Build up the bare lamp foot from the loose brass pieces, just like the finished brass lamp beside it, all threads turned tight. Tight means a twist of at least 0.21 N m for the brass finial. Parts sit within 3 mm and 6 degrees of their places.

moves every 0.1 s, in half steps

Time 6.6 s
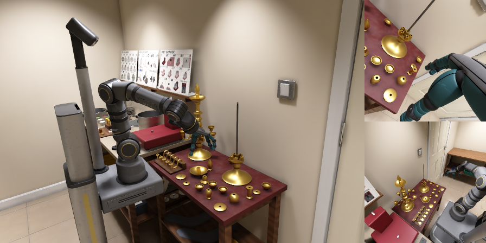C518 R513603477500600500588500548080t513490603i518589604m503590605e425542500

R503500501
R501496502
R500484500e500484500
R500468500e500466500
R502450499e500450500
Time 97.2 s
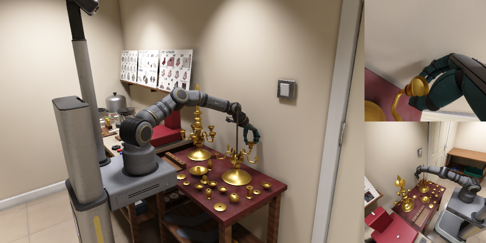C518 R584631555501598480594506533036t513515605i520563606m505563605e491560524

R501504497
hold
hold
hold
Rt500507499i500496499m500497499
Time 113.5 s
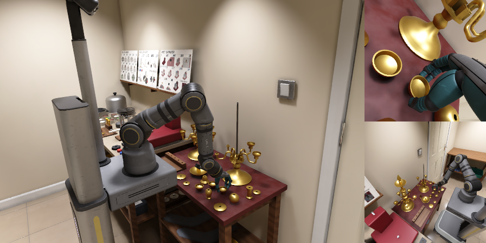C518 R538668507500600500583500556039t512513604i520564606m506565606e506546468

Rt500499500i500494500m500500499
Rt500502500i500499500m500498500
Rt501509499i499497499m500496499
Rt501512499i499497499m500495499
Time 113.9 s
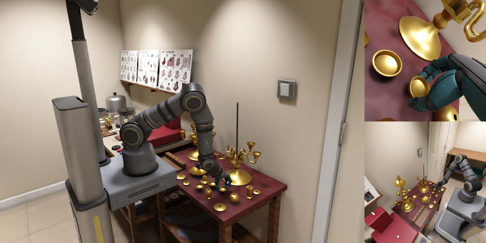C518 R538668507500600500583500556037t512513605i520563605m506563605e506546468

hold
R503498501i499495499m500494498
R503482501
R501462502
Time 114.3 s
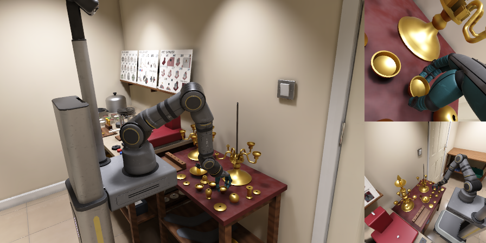C518 R539666507500600500583500556037t513513605i520563605m506563605e506546468

R499434505
R497414515
R497398534497500499500t501512498
R497390555t501514498i500494500m500494499
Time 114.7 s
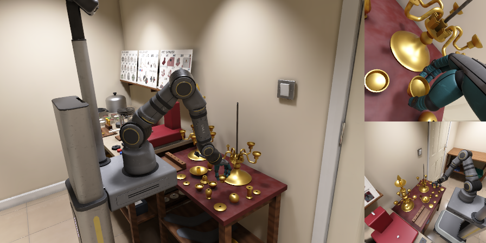C518 R538651510500600499583500556036t513514605i520563605m506563605e497534471

R499390574497500499500t501515497i500493499m500493498
R505396588497500499500
R514406599
R521416608497500499500
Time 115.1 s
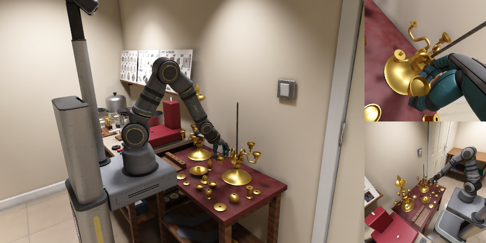C518 R539633526501600498583501555036t513514604i521562605m506563605e483523483

R530430615
R538442621
R547458625499498498500
R552472625
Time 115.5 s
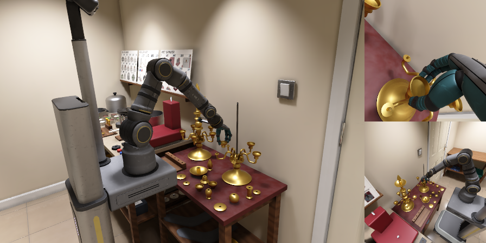C518 R546624545500600497583501555036t513514604i521562605m506563605e475523500

R554490617496500498500
R550506601
R536524569
R518534536
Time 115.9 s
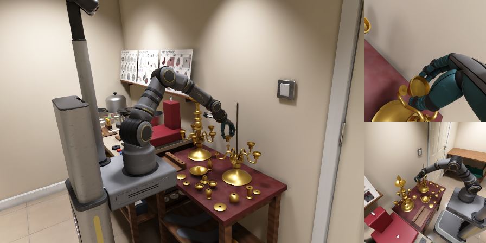C518 R555624564501600495583502555036t513514604i521562605m506563605e477533515

R507528512
hold
hold
hold
R501500497
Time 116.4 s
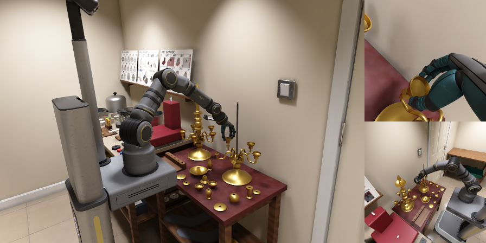C518 R555627565501600495583502555036t513514604i521562605m506563605e479536517

hold
R502500496
R501500495
hold
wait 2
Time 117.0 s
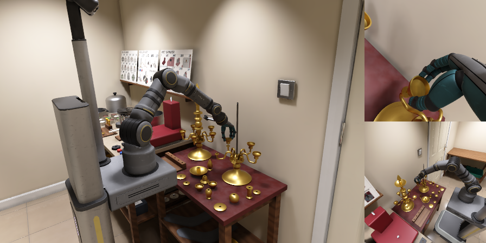C518 R555627565501600495583502555036t513514604i521562605m506563605e479536516

R501502502
R501506502
R499508503
R500506500
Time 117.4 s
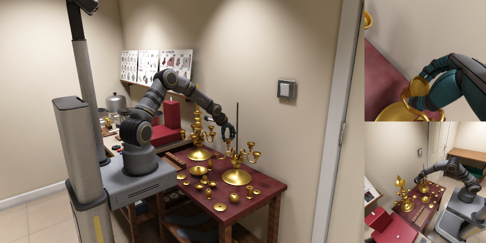C518 R555628565501600495583502555036t513514604i521562605m506563605e479536517

R500508500
R502510499
hold
hold
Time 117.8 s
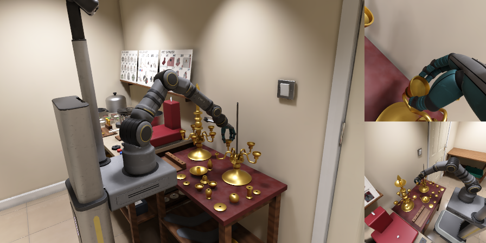C518 R555630565501600495583502555036t513514604i521562605m506563605e480537517

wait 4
R500498500
hold
hold
R499504498
R501508497
R501508497
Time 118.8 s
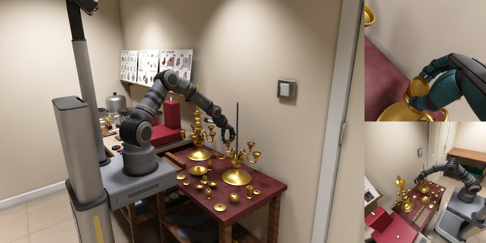C518 R555631565501600495583502555036t513514604i521562605m506563605e480537517

hold
hold
Rt500511498i499495499m499495499
Rt500504500i500498500m500498500
Rt500499500i500501500m500501500
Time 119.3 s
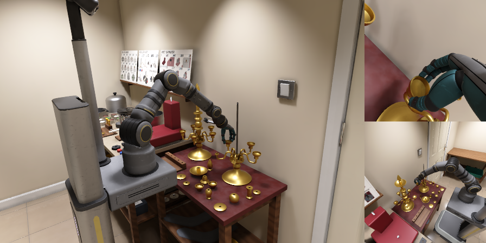C518 R555631565501600495583501555037t512513605i521563605m506563605e480538517

Rt500499500i500501500
Rt500499500i500502500m500502500
Rt500498500i500503500m500502500
R500500500t500495500i500507500m500506500
Rt500495500i500507500m500506500
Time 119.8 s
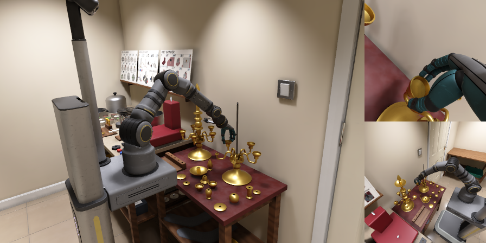C518 R555631565501600495583502555044t512510605i521567605m506567605e480538517

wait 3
Ri499500500
hold
hold
R501482497t500499500i500501500m500502500
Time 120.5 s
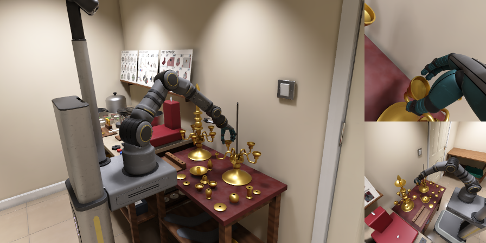C518 R555631565501600495583502555052t512506605i520572605m506571605e480538517

R498466492
R481458467500504500500
R464464438503510501500i500501500
R448482407503516501500
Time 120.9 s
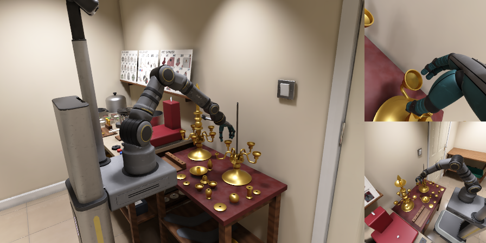C518 R551625559502600496585501552054t512506605i520573605m506573605e476532514

R438502390503518501500
R434526383501518502500
R435544385504518502500
R439564392502518503500
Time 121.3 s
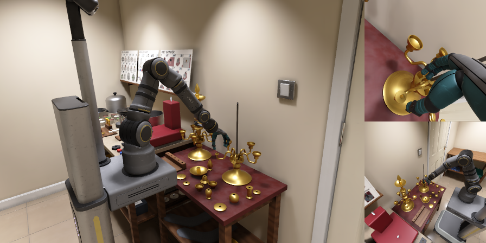C518 R539630539501600498590500543055t512506605i520573605m506573605e471523504

R444578401501516502500
R452594414501514502500
R459606426503512501500
R468612445503508501500
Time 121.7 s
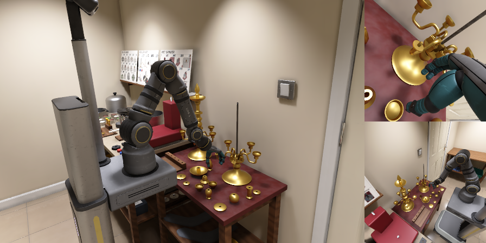C518 R531647524500600499594500535055t512506605i520573605m506573605e479525500

R474606460501506502500
R484588477
R493564488500502500500
R499536494
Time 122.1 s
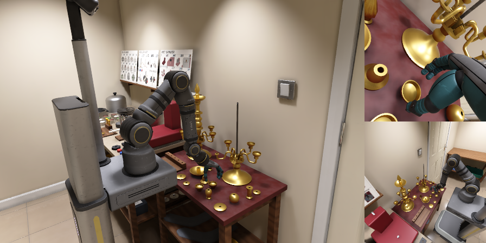C518 R528662519500600500595500533055t512506605i520573605m506573605e491537505

R501514497
hold
hold
R500510500
R500520500
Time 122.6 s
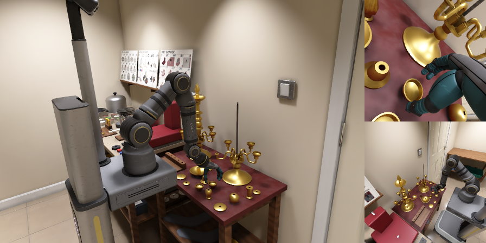C518 R528663519500600500595500533055t512506605i520573605m506573605e493539505

R500526500
R502524499
R502516499
hold
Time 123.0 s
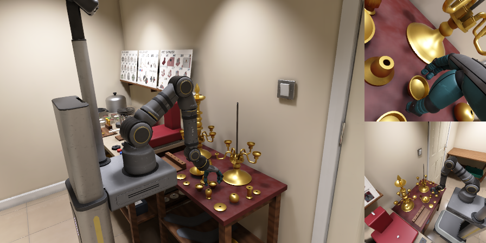C518 R528667519500600499595500533055t512506605i520573605m506573605e495543507

hold
hold
Rt500502500i500498500m500497500
Rt500505500i500495500m500495500
hold
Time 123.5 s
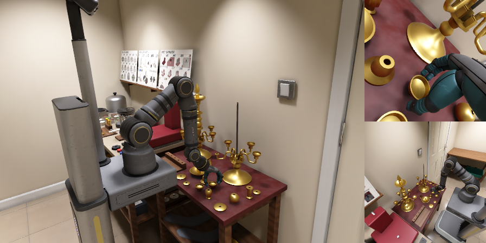C518 R528668519500600500595500533049t512508605i520570605m506570605e495543507

Rt500504500i500495500m500495500
Rt500504500i500495500m500495500
Rt500504500i500495500m500495500
Rt500504500i500495500m500495500
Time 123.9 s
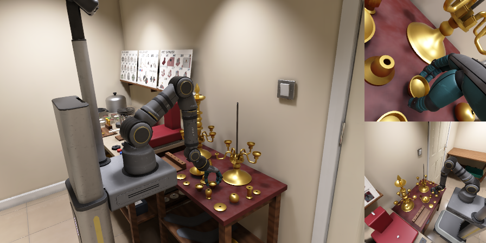C518 R528668519500600500595500533040t512512605i520565605m506565605e495543507

Rt500504500i500495500m500499500
Rt500502500i500499500m500499500
Rt501507499i500498499m500497499
Rt501513498i499495499m499494498
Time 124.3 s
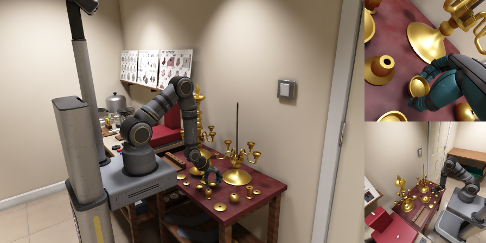C518 R528668519500600500595500533038t513513605i520563605m506564605e495543507

Rt501512498
R500496500t501512498i499493499m500493498
R500484500
R502466499
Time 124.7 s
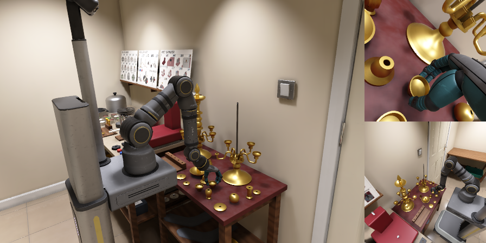C518 R528666519500600500595500533036t513514604i520563605m506563605e495542507

R506440499t500513498
R512418497
R526402497502502499500t500514498i500493499m500493499
R540394493
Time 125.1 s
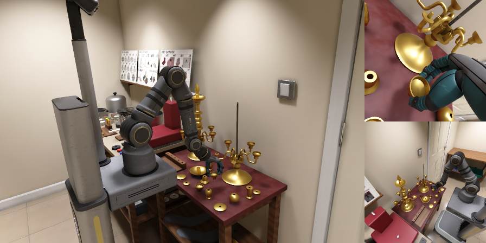C518 R531652519501600500595499532036t512514605i520562605m506563605e487531501

R555390491503500501500
R563388489503500501500i499493499m499492498
R569390487504500500500
R574396487503500498500
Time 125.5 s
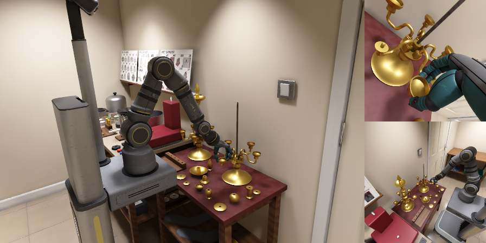C518 R542632517501600502595499532036t512514605i520562605m505563605e477521491

R576420488503500498500
R572450488
R549490492
R526518497502500499500
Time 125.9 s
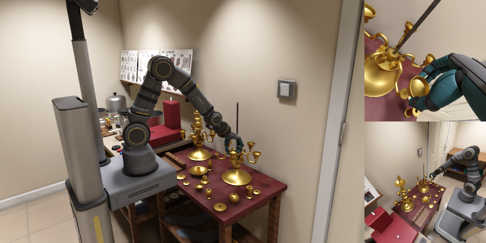C518 R553624515501600503595498532036t512514605i520562605m505563605e478520484

R506524499
hold
Rt502514498
hold
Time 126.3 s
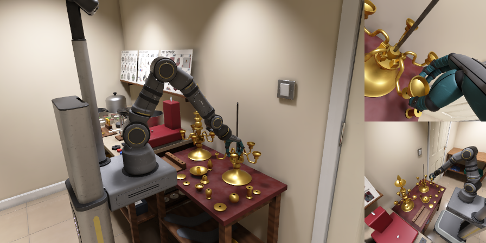C518 R553627515502600504595497532036t512514605i520562605m505563605e480522484

hold
R501502502
R501506502
R503508501
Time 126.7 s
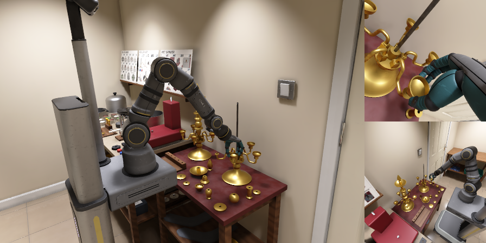C518 R553627515502600504595497532036t513514605i520562605m505563605e481522485

R502508499
R502510499
R500510500
R500508500
